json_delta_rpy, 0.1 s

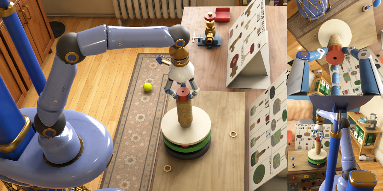R 470 223 293, 0 1 -100, 75 66 0, 40, tips 0 -28 145, 24 13 146, -24 15 145. Base. Camera 796 -711 1311, -32 62 -71, 93 33 -13

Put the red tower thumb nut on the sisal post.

{"arm": {"rotation": {"roll": -0.1, "pitch": -0.1, "yaw": -12.0}, "grip": 0.18}}
